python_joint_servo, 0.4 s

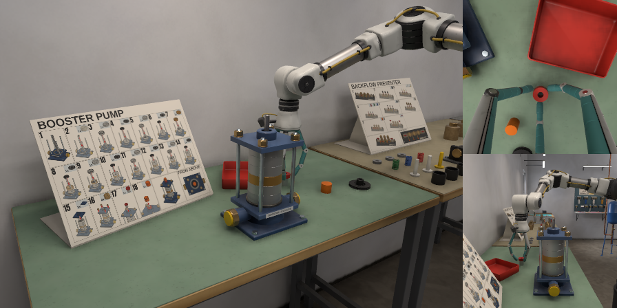R joints 107 14 -119 90 104 -65 124, 619 1 38, 0 0 -100, 58 -82 0, 37, tips 0 -24 199, 22 13 199, -22 13 199. Torso joints 317. Camera -149 811 458, 75 -58 -31, -61 -79 1
arm.servo_j([1.861, 0.247, -2.080, 1.577, 1.813, -1.129, 2.173])
arm.gripper.move(0.037)
arm.move_thumb(0.000, -0.024, 0.199)
arm.move_index(0.022, 0.013, 0.199)
arm.move_middle(-0.022, 0.013, 0.199)
torso.move(0.317)

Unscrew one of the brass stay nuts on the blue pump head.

arm.servo_j([1.883, 0.255, -2.064, 1.587, 1.830, -1.151, 2.175])
arm.gripper.move(0.039)
arm.move_thumb(0.000, -0.026, 0.199)
arm.move_index(0.023, 0.014, 0.199)
arm.move_middle(-0.023, 0.013, 0.199)
